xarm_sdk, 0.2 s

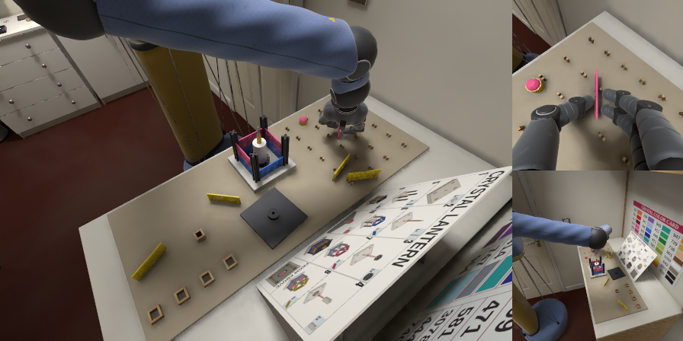R 787 -72 932, -13 52 -84, 94 35 7, 13, tips 0 -18 177, 15 17 178, -15 17 178. Base. Camera 952 -676 1472, -41 45 -79, 80 60 -7
arm.set_servo_cartesian([786.6, -72.5, 932.0, 175.6, -32.3, 112.6])
arm.set_gripper_position(72)
arm.move_thumb(0.0, -18.4, 176.8)
arm.move_index(15.2, 17.1, 178.0)
arm.move_middle(-15.2, 17.0, 178.2)
base.move(0.0, 0.0, 0.0)

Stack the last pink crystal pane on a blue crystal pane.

arm.set_servo_cartesian([787.0, -72.8, 919.5, 175.5, -32.3, 112.6])
arm.move_thumb(0.0, -18.8, 176.8)
arm.move_index(15.2, 17.2, 177.9)
arm.move_middle(-15.2, 17.0, 178.1)
